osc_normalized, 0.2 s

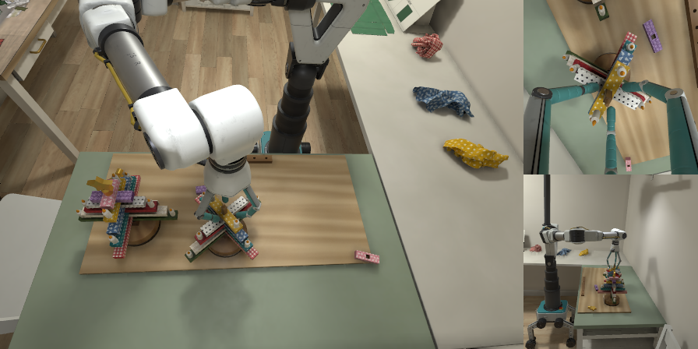R 590 -284 190, 1 -3 -100, -62 79 -3, 42, tips 0 -28 199, 23 14 199, -23 14 199. Base. Camera 823 -270 740, -51 11 -85, 6 99 9

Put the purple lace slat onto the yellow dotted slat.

[-0.005, -0.004, 0.200, 0.002, 0.001, 0.014, 0.53, 0.000, 0.000, 0.000, 0.000, 0.000, 0.000, 0.000, 0.000, 0.000, 0.000, 0.000, 0.000]
